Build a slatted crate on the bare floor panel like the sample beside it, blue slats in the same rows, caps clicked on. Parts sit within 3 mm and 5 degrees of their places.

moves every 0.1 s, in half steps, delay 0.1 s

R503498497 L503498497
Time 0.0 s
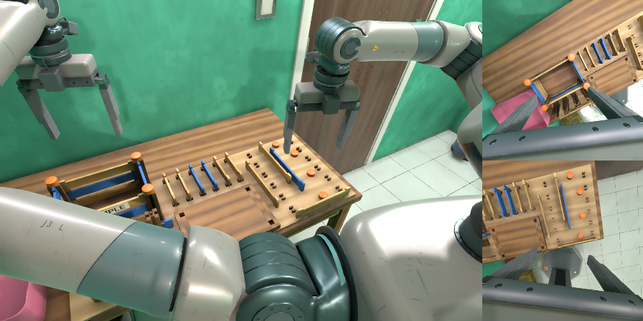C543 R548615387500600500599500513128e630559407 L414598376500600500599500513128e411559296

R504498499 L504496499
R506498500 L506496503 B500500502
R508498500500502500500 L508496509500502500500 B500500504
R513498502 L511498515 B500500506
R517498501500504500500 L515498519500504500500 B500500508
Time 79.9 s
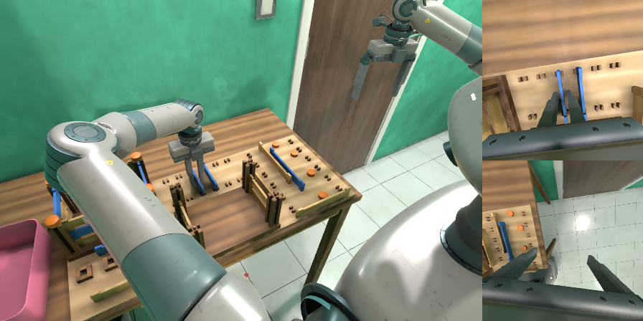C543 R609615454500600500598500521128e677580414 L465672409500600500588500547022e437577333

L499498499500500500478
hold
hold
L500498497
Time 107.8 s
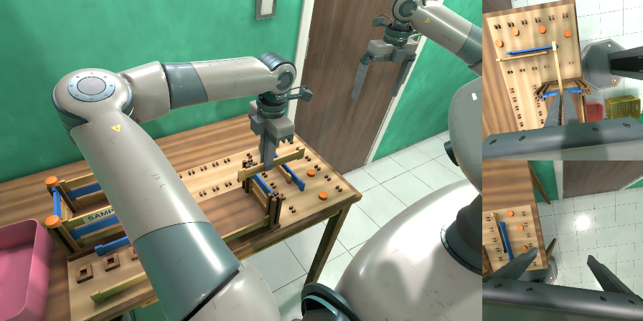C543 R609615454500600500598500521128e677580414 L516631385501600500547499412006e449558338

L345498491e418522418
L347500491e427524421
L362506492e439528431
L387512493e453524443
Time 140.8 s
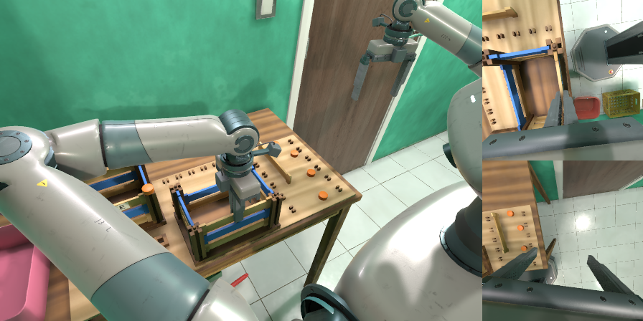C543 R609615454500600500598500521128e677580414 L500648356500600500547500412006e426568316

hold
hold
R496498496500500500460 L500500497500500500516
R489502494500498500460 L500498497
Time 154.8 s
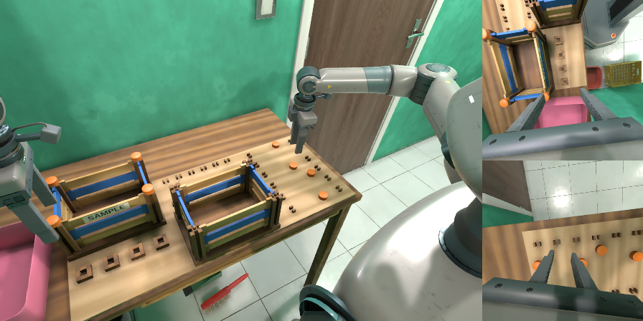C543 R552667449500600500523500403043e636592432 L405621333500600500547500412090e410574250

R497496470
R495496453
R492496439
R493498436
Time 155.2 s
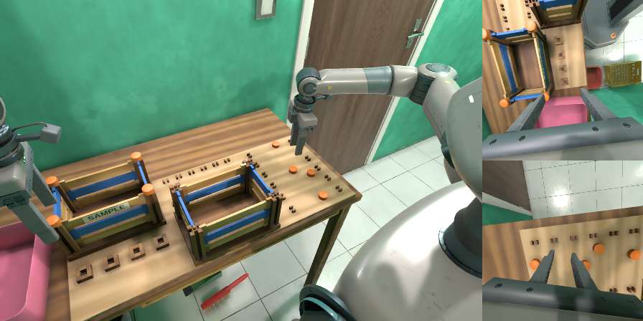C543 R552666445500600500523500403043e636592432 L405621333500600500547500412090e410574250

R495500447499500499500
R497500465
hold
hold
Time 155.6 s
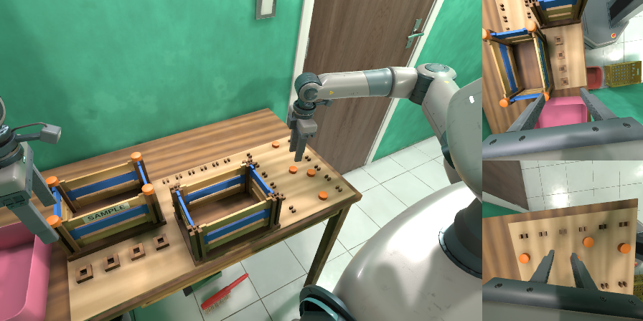C543 R550666437500600500523500403043e635592432 L405621333500600500547500412090e410574250

hold
hold
R502498496
R500498492
R498498477
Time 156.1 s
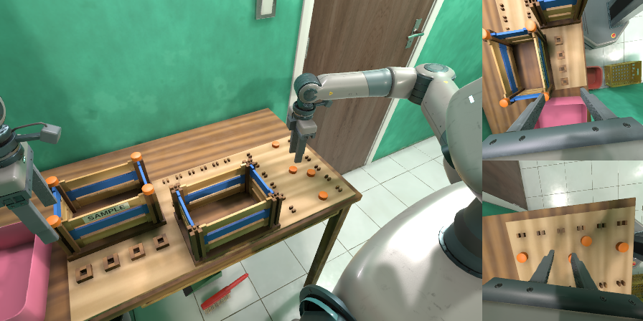C543 R550666436500600500523500403043e635592432 L405621333500600500547500412090e410574250

R496498463
R495498453
R493498452
R494500462
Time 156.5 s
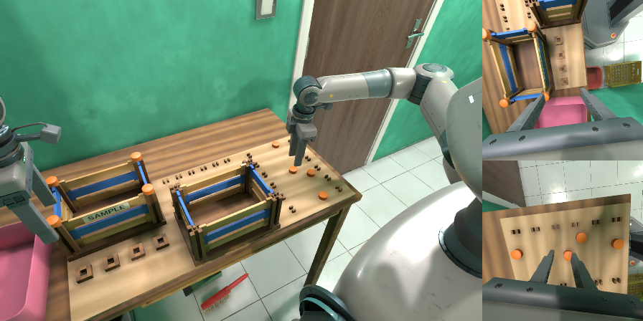C543 R549666431500600500523500403043e634593432 L405621333500600500547500412090e410574250

R498500474
R501500486
hold
hold
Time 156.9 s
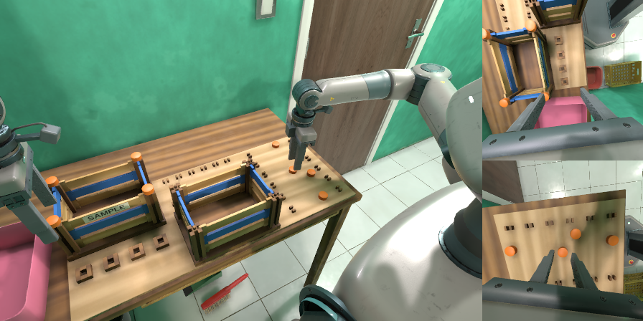C543 R548666427500600500523500403043e633593433 L405621333500600500547500412090e410574250

hold
hold
R501514499
R503530500e496508501
R503544500e496518501 Le498504507
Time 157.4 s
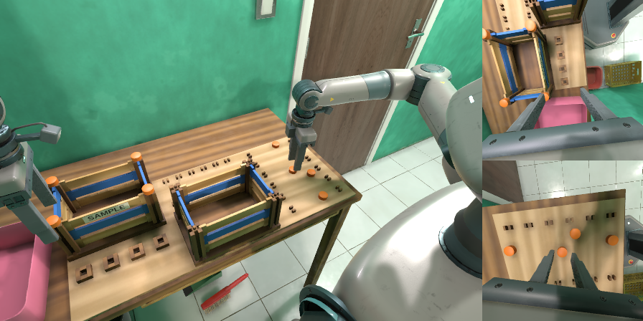C543 R548667426500600500523500403043e633593433 L405621333500600500547500412090e410574250

R501546501
R500534500
R501522499
R501508499
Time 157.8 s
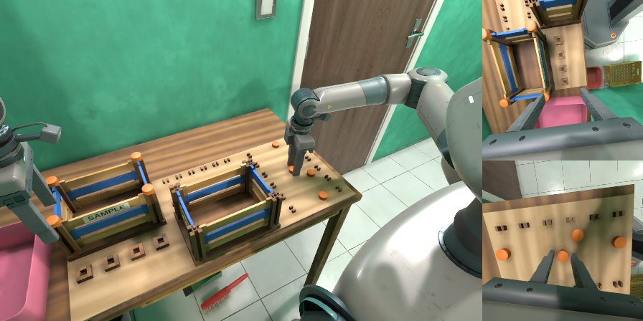C543 R548674427500600500523500403043e632596433 L405621333500600500547500412090e410574250

hold
hold
R503500500501500501460
R501500499501500501460
R501498499501500501462
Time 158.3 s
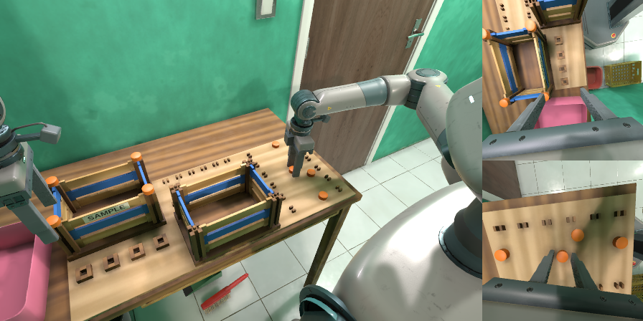C543 R548675427500600500523500403038e632596433 L405621333500600500547500412090e410574250

hold
hold
R501496499
R497490497
R488474490
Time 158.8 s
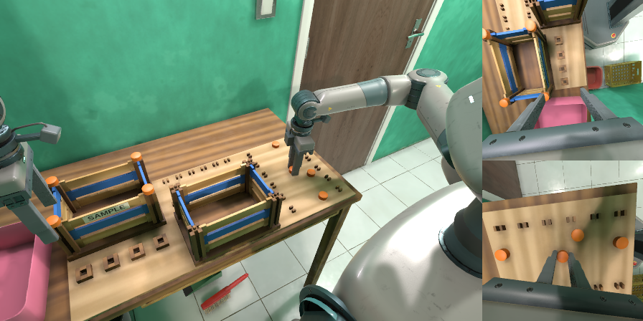C543 R548675427500600500523501403028e633596433 L405621333500600500547500412090e410574250

R475456482
R457434469
R442416458
R430402451
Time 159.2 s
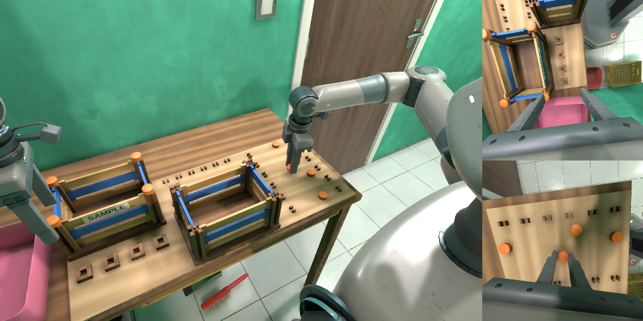C543 R545670425500600501523501403028e629594433 L405621333500600500547500412090e410574250

R424396445e408442501
R420394443e404436496
R419394442
R417396440
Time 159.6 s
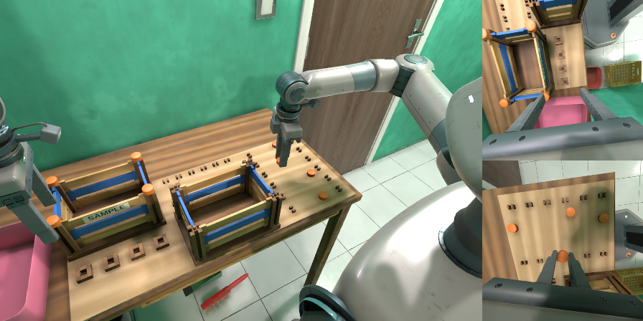C543 R533654417500600501523501403028e617586434 L405621333500600500547500412090e410574250

R417402440
R416416439
R417436440
R426464446
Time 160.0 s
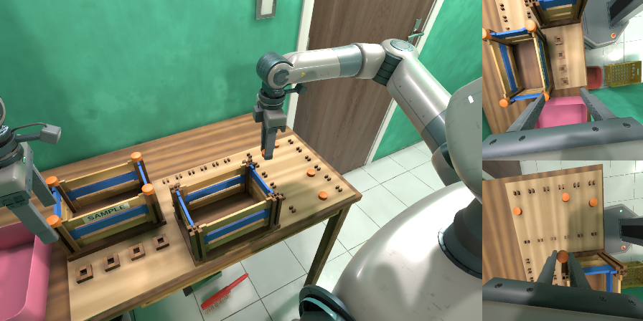C543 R520639408500600501523501403028e601576432 L405621333500600500547500412090e410574250

R441486457
R463502472
R481506485499500501500
hold
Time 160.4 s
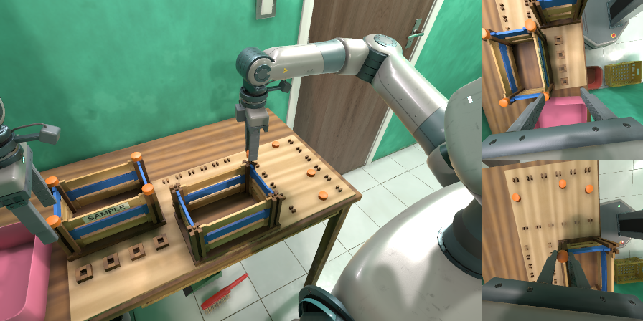C543 R509635401500600501523501403028e589573429 L405622333500600500547500412090e410574250

R500502497
hold
hold
R503500500
R503504500
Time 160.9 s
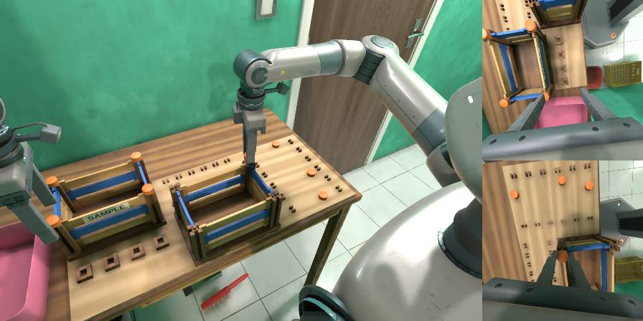C543 R508636401500600500523500403028e588574429 L405621333500600500547500412090e410574250

R503508500
R504514499
R504518499
R504522499
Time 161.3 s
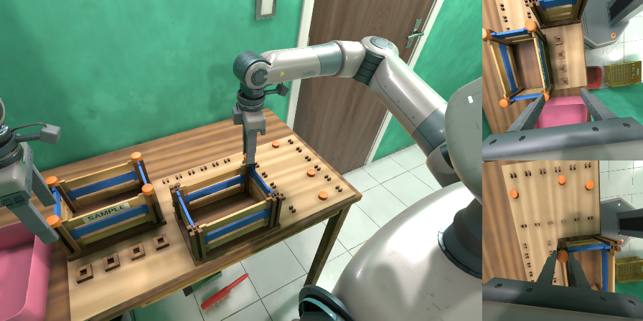C543 R508637401500600500523500403028e588575429 L405621333500600500547500412090e410574250

R503522500
R503522500
R501518499
R501522499
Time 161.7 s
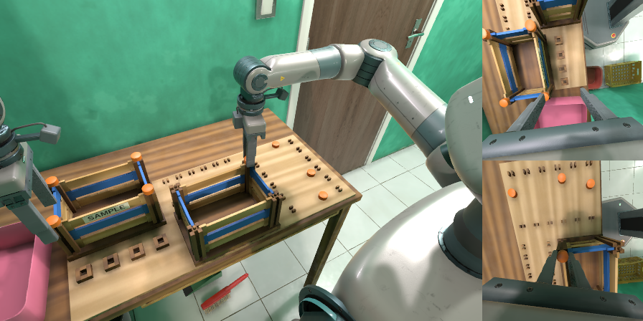C543 R508640401500600500523500403028e588576429 L405621333500600500547500412090e410574250

R501524499
hold
hold
hold
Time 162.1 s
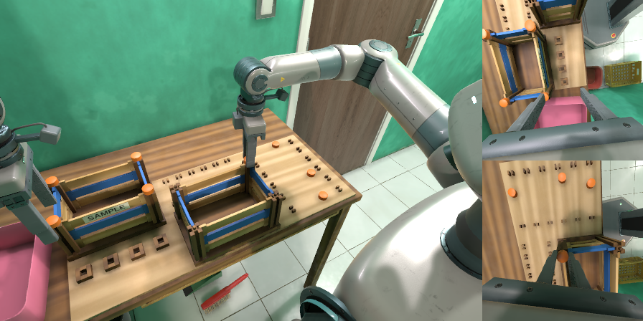C543 R508640401499600500523501403028e588577429 L405621333500600500547500412090e410574250

R504520499
hold
R504518499499500499515
R504510499e500500500
R504500499
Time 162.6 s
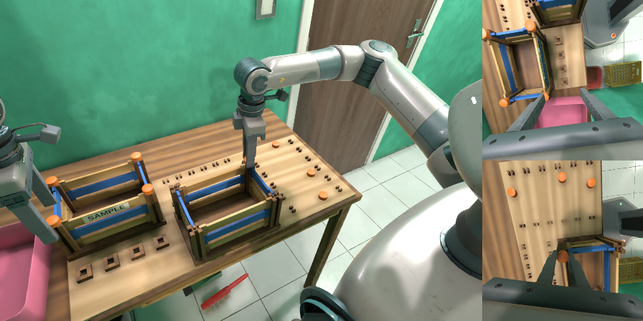C543 R508640401499600500523501403029e588577429 L405621333500600500547500412090e410574250

R504492499
R504486499
R506468500
R510450502
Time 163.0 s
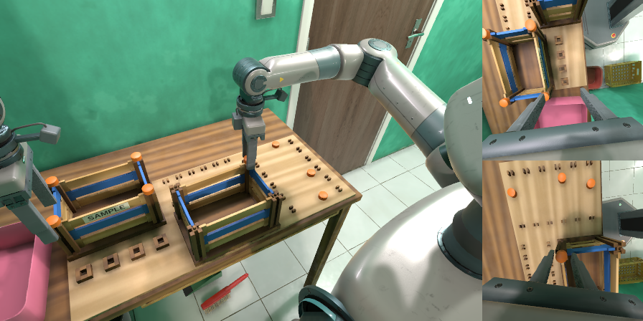C543 R508640401500600500523500403043e588576429 L405622333500600500547500412090e410574250

R527448508
R546460517
R574494530
R595524540
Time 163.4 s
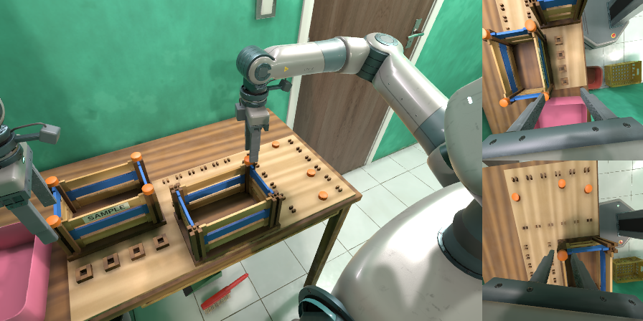C543 R511634402500600500523500403043e591572429 L405621333500600500547500412090e410574250

R610552545
R614568547
R617576547e621550516
R617580547e623548509
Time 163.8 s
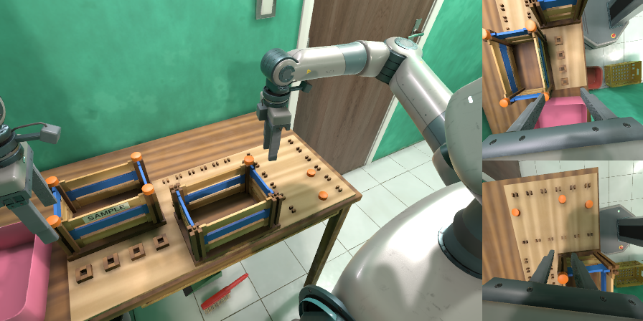C543 R526639408500600500523500403043e607577433 L405621333500600500547500412090e410574250

R619580546
R620580547
R617580547
R613578545
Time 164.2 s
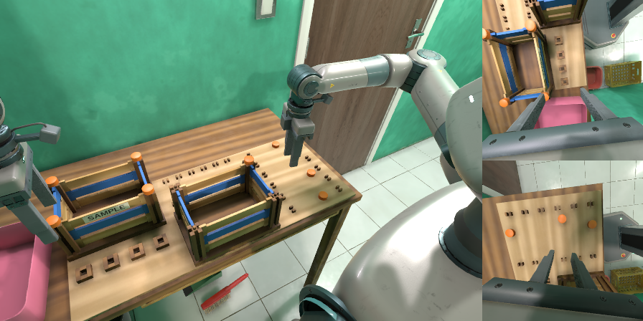C543 R544652415500600500523500403043e627585433 L405621333500600500547500412090e410574250

R599570539
R581558531
R556540522
R533524513
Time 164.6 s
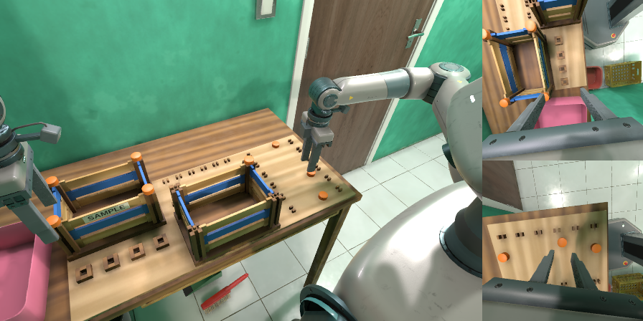C543 R560663421500600500523500403043e644592430 L405621333500600500547500412090e410574250

hold
R507504502
hold
hold
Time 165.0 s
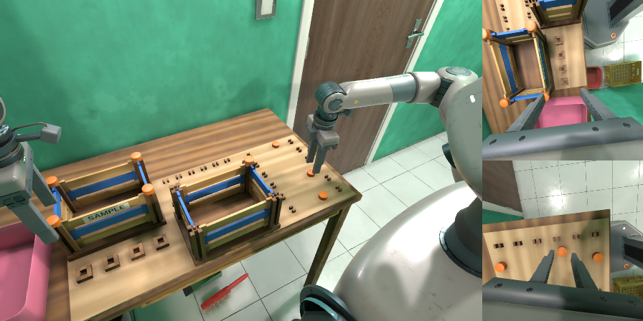C543 R564666423500600500523500403043e648593429 L405621333500600500547500412090e410574250

hold
R503514500
R503530500
R503544500e496518501
R503546500e493516501
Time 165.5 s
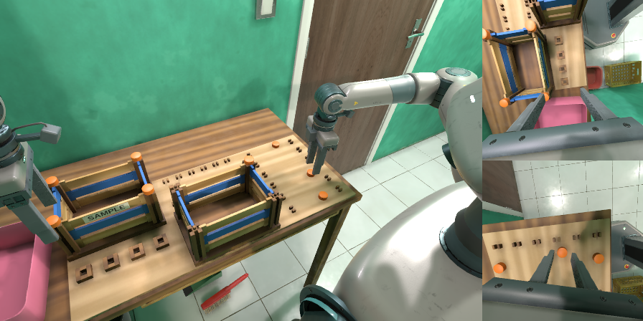C543 R564668423500600500523500403043e648594429 L405621333500600500547500412090e410574250

R503536500
hold
hold
R501502499
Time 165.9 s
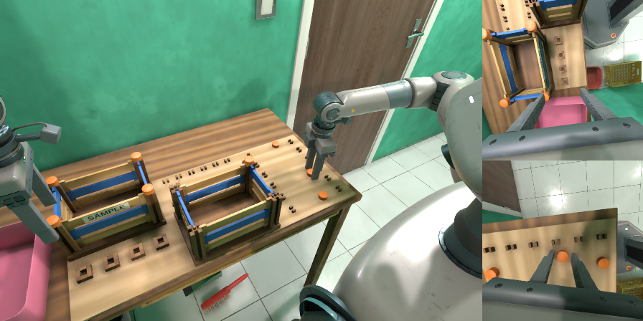C543 R564674423500600500523500403043e648596429 L405621333500600500547500412090e410574250

hold
R500500500501500501460
R500498500500500500460
R501498499500500500465
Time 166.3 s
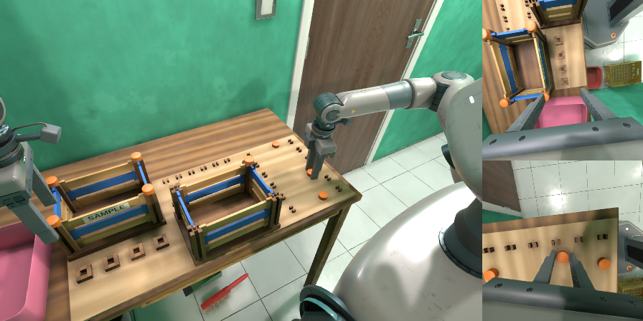C543 R564675423500600500523500403028e648596429 L405621333500600500547500412090e410574250

R501498499
R501496499
R501492499
R497478494
R493460487
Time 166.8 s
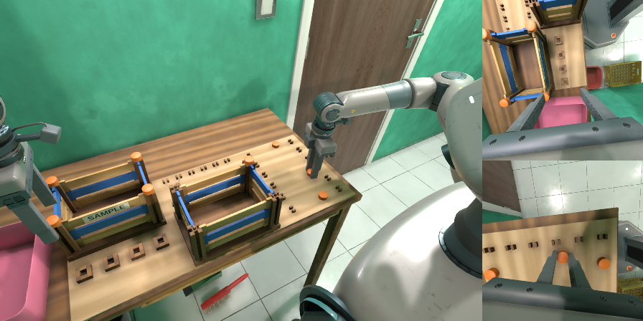C543 R564674423500600500523500403028e648596429 L405621333500600500547500412090e410574250

R481438471
R469424449
R453416426
R441416410
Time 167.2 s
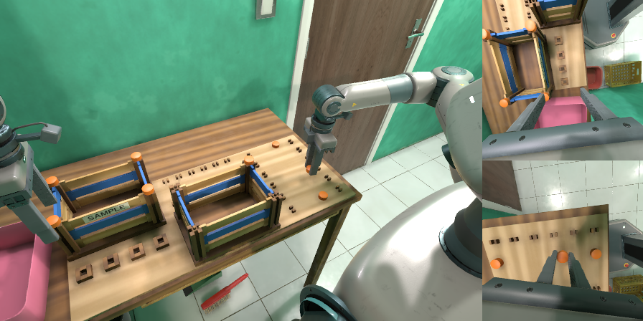C543 R561665419500600500523500403028e646593430 L405621333500600500547500412090e410574250

R433418398e399450517
R431420393
R431420390
R429420388
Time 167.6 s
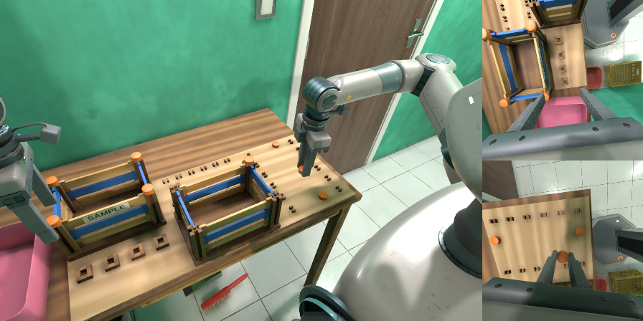C543 R550653404500600500523500403028e632586433 L405621333500600500547500412090e410574250

R429420388
R429422388e366436485
R428430390e368436478
R428442390
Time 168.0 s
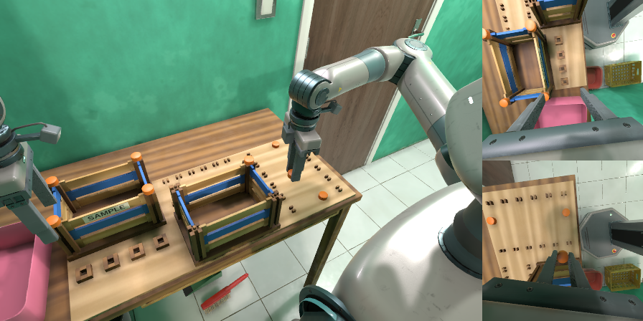C543 R538641387500600500523500403028e612577433 L405621333500600500547500412090e410574250

R436462398
R447482416
R464498438
R479506462
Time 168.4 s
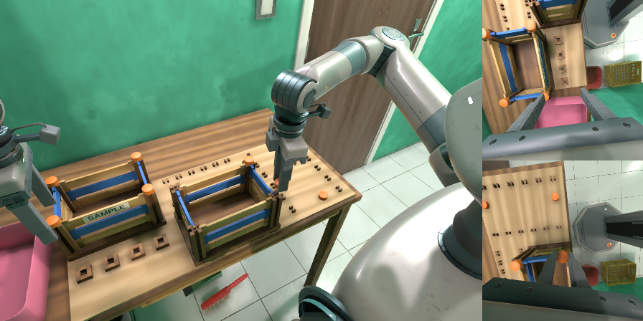C543 R527635372501600500523500403028e592569429 L405622333500600500547500412090e410574250

R491506481
hold
hold
hold
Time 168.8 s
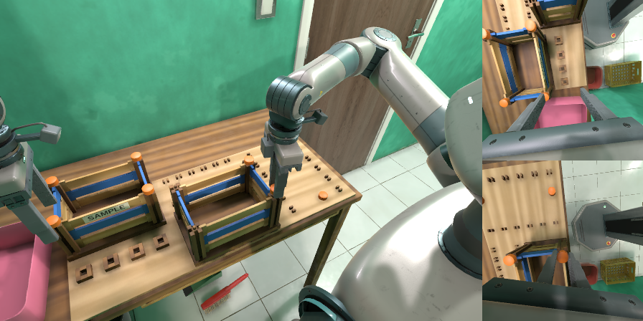C543 R525636369500600500523500403028e586569427 L405621333500600500547500412090e410574250

R503502500
R504506502
R504512502
R506516500
R504522499
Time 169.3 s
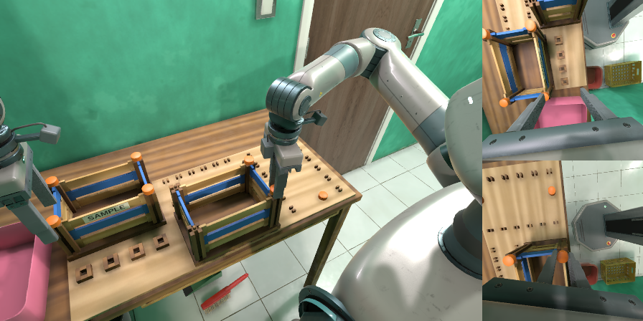C543 R525637369500600500523500403028e586569428 L405621333500600500547500412090e410574250

R503524497
R501524499
R501520499
R503522500
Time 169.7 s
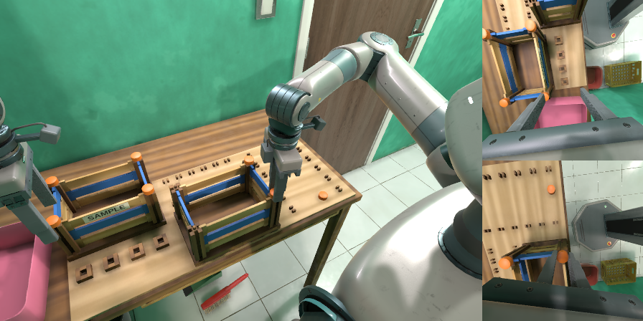C543 R525640369500600500523500403028e586571428 L405621333500600500547500412090e410574250

R503526500
R503526500500500500500
hold
hold
